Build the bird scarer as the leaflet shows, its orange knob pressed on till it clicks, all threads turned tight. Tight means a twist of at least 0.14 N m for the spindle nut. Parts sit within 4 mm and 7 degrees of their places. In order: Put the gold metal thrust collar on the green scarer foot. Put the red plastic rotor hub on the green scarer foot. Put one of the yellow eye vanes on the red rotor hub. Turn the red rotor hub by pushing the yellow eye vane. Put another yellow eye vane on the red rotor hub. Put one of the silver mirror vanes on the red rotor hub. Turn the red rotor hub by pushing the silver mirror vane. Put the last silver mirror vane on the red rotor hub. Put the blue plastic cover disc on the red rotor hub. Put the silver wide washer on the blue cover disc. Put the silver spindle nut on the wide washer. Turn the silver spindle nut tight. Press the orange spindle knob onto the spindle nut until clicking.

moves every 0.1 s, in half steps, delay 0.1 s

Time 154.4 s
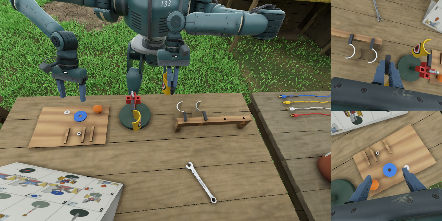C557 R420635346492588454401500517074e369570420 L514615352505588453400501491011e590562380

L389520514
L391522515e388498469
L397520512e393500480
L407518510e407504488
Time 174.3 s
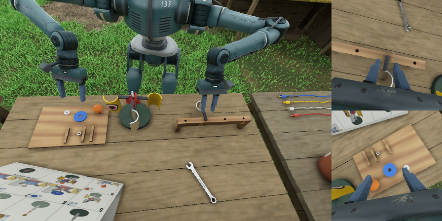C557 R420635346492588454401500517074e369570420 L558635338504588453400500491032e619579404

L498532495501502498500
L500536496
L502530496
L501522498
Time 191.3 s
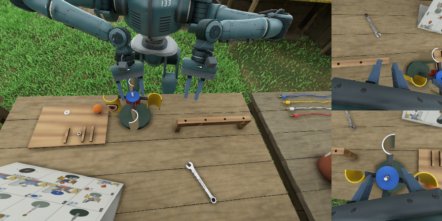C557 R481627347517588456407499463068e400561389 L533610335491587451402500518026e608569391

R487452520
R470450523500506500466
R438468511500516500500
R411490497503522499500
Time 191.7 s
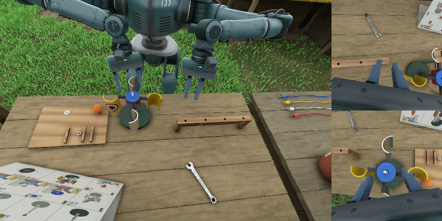C557 R477618350516588455407499465068e396557393 L533610335491587451402500518026e608569391

R396504488503526499500e438510549
R392514486500528500500e442512551
R394522487499528502500
R397534489500528500500
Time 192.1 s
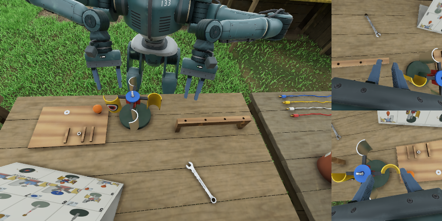C557 R457618349508588454402500482060e383559403 L533610335491587451402500518026e608568391

R401544491500526500500
R403552492502526501500
R407558492501524503500e467532537
R412564495499524502500e473530534
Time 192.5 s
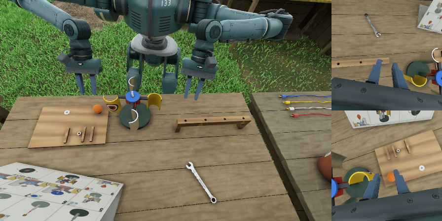C557 R436626346500588453400500501034e373567413 L533610335491587451402500518026e608568391

R418568498500522500500
R420572499500520500500
R422576498500520500500
R427576498500520500500
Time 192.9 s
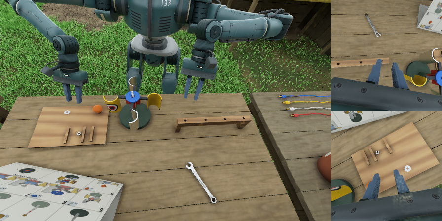C557 R418641345492588454402500518034e368574420 L533610335491587451402500518026e608569392

R435568500499518502500
R445556501499514502500
R463538501500508500500e497508505
R478522500500506500500
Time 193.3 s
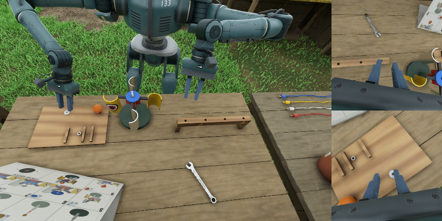C557 R404655345486588455405500530034e366581423 L533610335491587451402500518026e608569392

hold
R498504499
R500500500
hold
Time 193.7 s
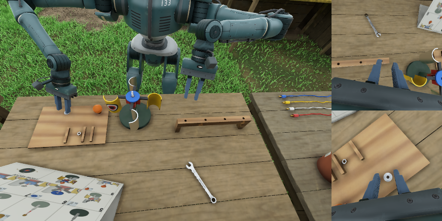C557 R401658345485588455405500533034e366581423 L533610335491587451402500518026e608568391

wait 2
R500504500
R501508498
R501512498
R501512498
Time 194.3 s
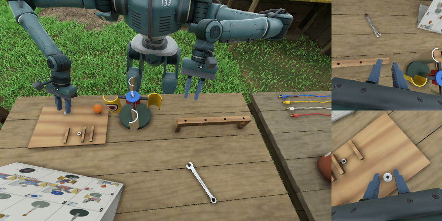C557 R401659345485588455405500533034e366581423 L533610335491587451402500518026e608568391

R500512500
R500512500
R500512500
R500510500502500501500
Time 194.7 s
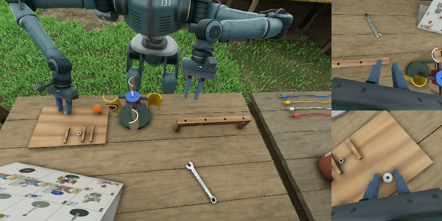C557 R402661344485588455405500533034e366582422 L533610335491587451402500518026e608568391

R500508500e501510498
R500508500e500516500
R500500500e500498500
hold
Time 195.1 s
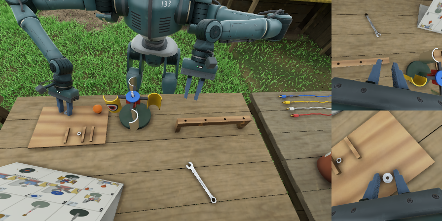C557 R402663344484588456405500533034e366584422 L533611335491587451402500518026e608569392

hold
hold
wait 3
R500502500500500500466
hold
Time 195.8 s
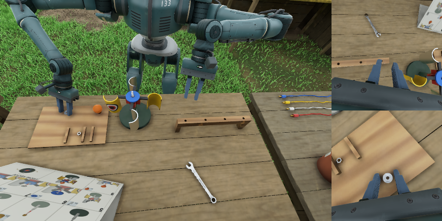C557 R402663344484588456405500533034e366583421 L533610335491587451402500518026e608569391

hold
R497502501
hold
hold
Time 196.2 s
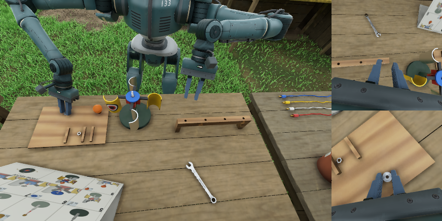C557 R402663344485588456405500533022e366583422 L533610335491587451402500518026e608569391

hold
R500488500
R507470499500498500500
R530448498498492499500
R552434500500486500500
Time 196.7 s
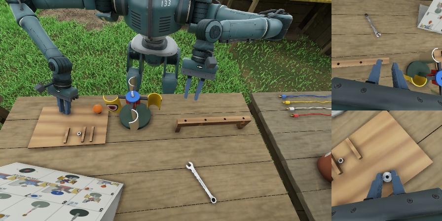C557 R402660345485588456405500532022e366582422 L533610335491587451402500518026e608569391

R567424501500482500500
R574422500501482498500e512464481
R579422500501480498500e517460475
R580424501500480500500e518460473
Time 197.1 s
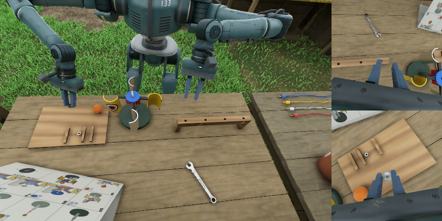C557 R415645345490588454402500521022e367577420 L533610335491587451402500518026e608569391

R582428502500478500500
R587434502500478500500
R592440505500476500500
R596444507501476498500e539462460
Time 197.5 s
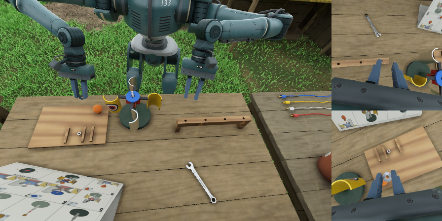C557 R432630346497588453400499505022e372569414 L533610335491587451402500518026e608568391

R599452509499474497500e544462460
R602460508498472499500e547466457
R605472510500472500500e555474452
R607482511500472500500e559476452
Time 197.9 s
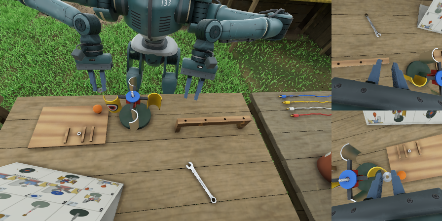C557 R453619348506588453401500486022e381561405 L533610335491587451402500518026e608568391

R602492512501474498500
R588496512499476497500
R563498508498482499500
R538498504500490500500
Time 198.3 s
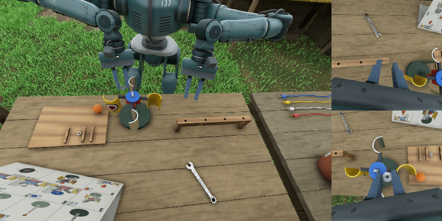C557 R474617350515588456405500468022e393558395 L533610335491587451402500518026e608568391

R517500502500496500500
hold
hold
R500500500
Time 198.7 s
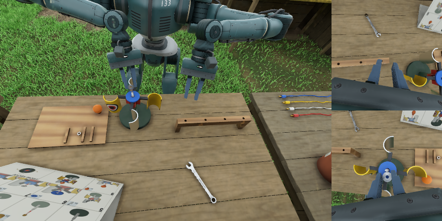C557 R479617351517588456407500463022e397557393 L533610335491587451402500518026e608568391

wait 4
R500502496
R502502492
R503502490
R505502491
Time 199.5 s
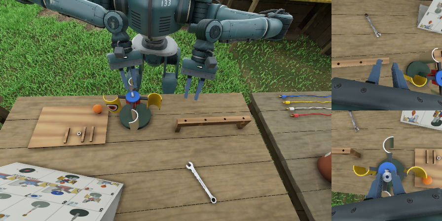C557 R479617350517588456407500463022e397557392 L533610335491587451402500518026e608569391

R505504491
R504504488
R504504488
R502504492
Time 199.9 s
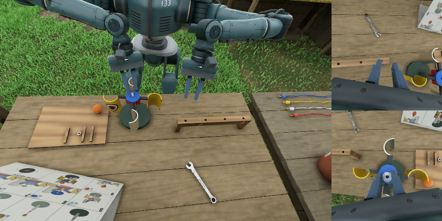C557 R480618348517588456407500463022e398558391 L533610335491587451402500518026e608569391

R502508496
R501510498
R501510498
R500514500
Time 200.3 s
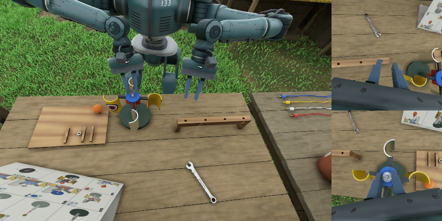C557 R481619347517588456407500463022e399559391 L533610335491587451402500518026e608568391

R498512499
R498512499
R498510499
R498512499
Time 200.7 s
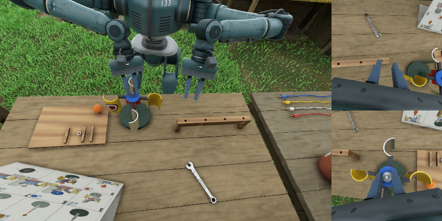C557 R481622347517588456407500463022e399560390 L533610335491587451402500518026e608569391

R498512499
R498512499
R498512499
R498512499
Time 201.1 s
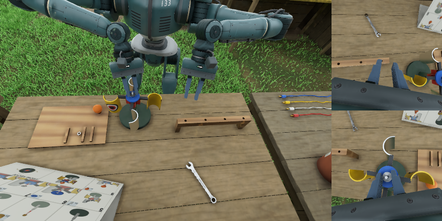C557 R481624347518588456407500463022e399561390 L533610335491587451402500518026e608569391

R498510499e505496498
R498506499
hold
hold
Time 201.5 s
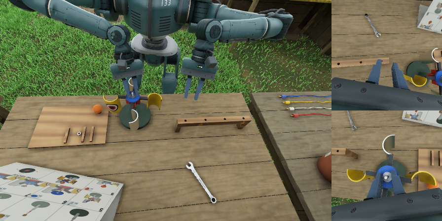C557 R481625347518588456407500463022e399561389 L533610335491587451402500518026e608568391

R500500500500500500500
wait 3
R500500500500500500514
hold
hold
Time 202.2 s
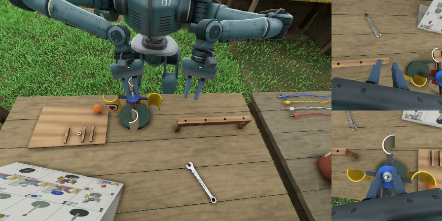C557 R481625347518588456407500463029e399561390 L533610335491587451402500518026e608568391

hold
R499496502
R496484507502500501500
R494466512502498501500
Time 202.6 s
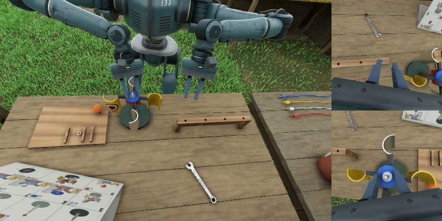C557 R480625347517588456407500463036e399561390 L533610335491587451402500518026e608568391

R493446521501494503500
R488438519502488505488
R477450501503476506500
R462472482504468509500
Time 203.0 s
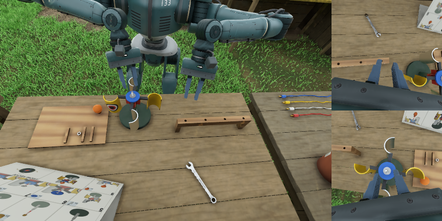C557 R478614351518589458410498457028e397557393 L533610335491587451402500518026e608568391

R446494470505464512500
R438508463505464512500
R433514460505464512500
R433514460504464513500
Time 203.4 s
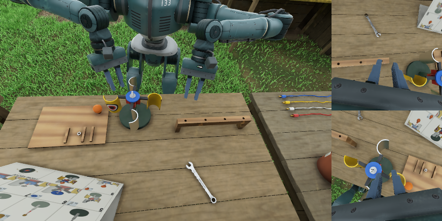C557 R467613344521592467424494435024e389560397 L533610335491587451402500518026e608568391

R435518464504464513500e486518506
R437524465504464513500e489516503
R439532466504464513500
R441536467505464512500
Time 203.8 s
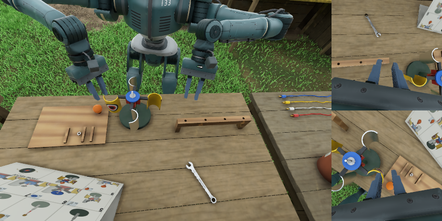C557 R453617336519595476445491417024e385565399 L533610335491587451402500518026e608568391

R444540469505464512500
R444544469504464513500
R445550471504462513500
R447554472504464513500
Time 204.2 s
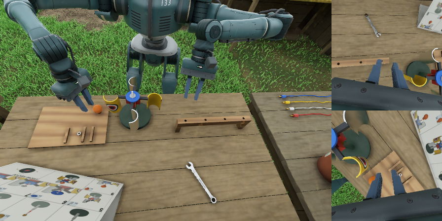C557 R441626330516597485469491405024e385570397 L533610335491587451402500518026e608568391

R447554472504464513500
R449554473504464513500
R450554471505464512500
R452556475505464512500
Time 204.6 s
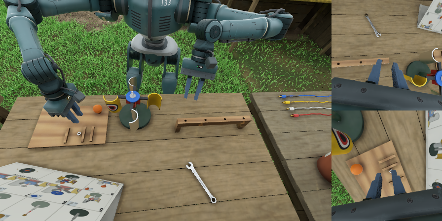C557 R431637324511599492496493400024e387576394 L533610335491587451402500518026e608568391

R461560480504464513500
R472564488504464513500
R487564495505466512500
R494558499504472509500
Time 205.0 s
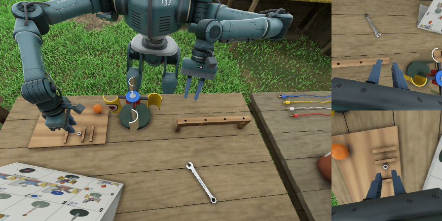C557 R423650320504600498522497403024e392582390 L533610335491587451402500518026e608568391

R498542499502482505500
R498524499500490504500
R500508500
hold
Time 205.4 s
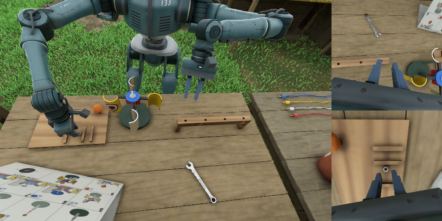C557 R423658320500600500534500406024e394586388 L533610335491587451402500518026e608568391

hold
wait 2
R500502500
R500506500
R502510501500498500500
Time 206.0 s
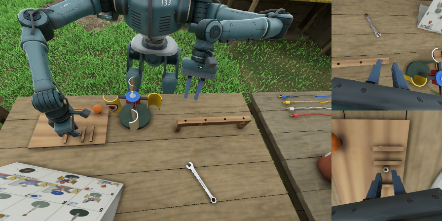C557 R423658320500600500534500406024e394586388 L533610335491587451402500518026e608568391

R502512501
R501514503
R499512502
R500512500501500498500
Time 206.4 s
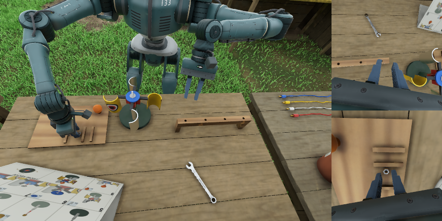C557 R423661320500600500535500406024e395587388 L533610335491587451402500518026e608568391

R500512500
R502512501
R500510500
R500510500
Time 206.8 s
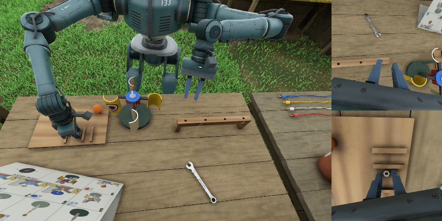C557 R423663320501600500535500406024e395589388 L533610335491587451402500518026e608568391

R500510500
R500508500
R500500500
hold
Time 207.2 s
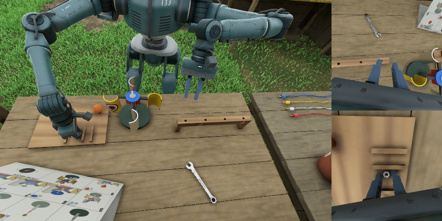C557 R423664320501600500535500406024e395589387 L533610335491587451402500518026e608568391

hold
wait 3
R498498499
R498498499500500500476
R500498500
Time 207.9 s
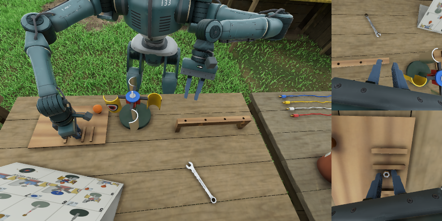C557 R423664320501600500535500406024e395589387 L533610335491587451402500518026e608568391

hold
hold
hold
hold
R500484500
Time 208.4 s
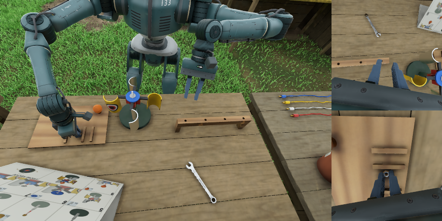C557 R423664320501600500535500406012e395589387 L533610335491587451402500518026e608568391

R504468502500496500500
R517458507500484500500
R530454511502472501500
R537452515502466501500
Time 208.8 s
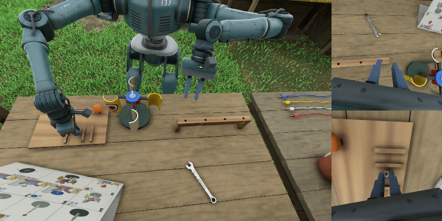C557 R425658321501600500539500408012e394587388 L533610335491587451402500518026e608568391

R539452516500464500500
R539452516500464500500
R539452516500462500500
R541452517501462498500
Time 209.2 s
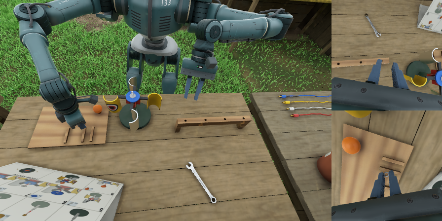C557 R432648324500600500561500421012e394581388 L533610335491587451402500518026e608568391

R541452517501464498500
R541452517500464500500
R539452516502462501500
R539452516502462501500
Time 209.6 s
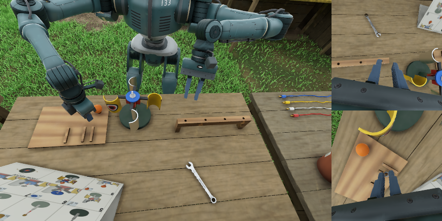C557 R441638328500600500581500441012e395577388 L533610335491587451402500518026e608568391

R543456518500462500500
R544458519500464500500
R544460519500464500500
R547464518500464500500
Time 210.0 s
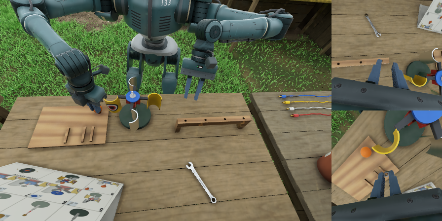C557 R449628332500600500594500465012e398573387 L533610335491587451402500518026e608568391

R549466519501462498500e522478493
R550468521501462498500
R551470522500464500500
R553474523500464500500
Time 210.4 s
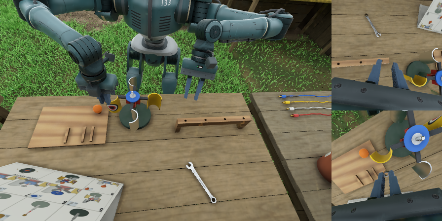C557 R459621336500600501600500493012e402568385 L533610335491587451402500518026e608568391

R554476522500462500500
R556478522500462500500
R556478522500464500500
R555478524500464500500
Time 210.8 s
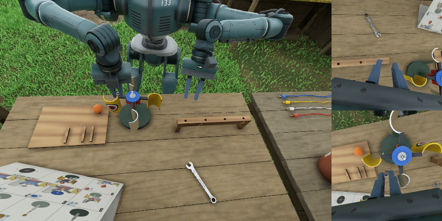C557 R471615341500600500598500520012e409566383 L533610335491587451402500518026e608568391

R550484521500464500500
R536504514500466500500
R519522507500470500500
R507526504501478498500
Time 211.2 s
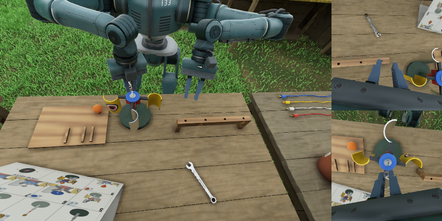C557 R481613345499600500589501545012e415565381 L533610335491587451402500518026e608568391

R502520501499486497500
R500512500
hold
hold
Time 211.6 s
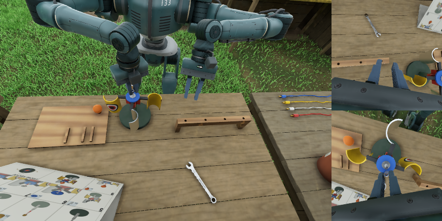C557 R482617346501600500584499555012e414568380 L533610335491587451402500518026e608568391

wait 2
R499500502
R498502504501500503500
R497504505
R496506507
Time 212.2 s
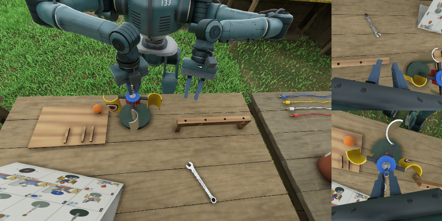C557 R481618346500600500584500555012e414568380 L533610335491587451402500518026e608568391

R495508506
R497510505502500501500
R499510502
R500510500
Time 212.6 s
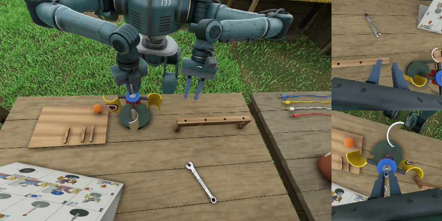C557 R481619347499600501584500555012e414568381 L533610335491587451402500518026e608568391

R500510500
R498514499
R498512499
R498512499
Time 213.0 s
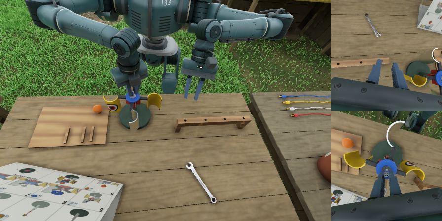C557 R481621347499600501584500555012e414569380 L533610335491587451402500518026e608568391

R498512499
R498512499
R498510499
R498508499
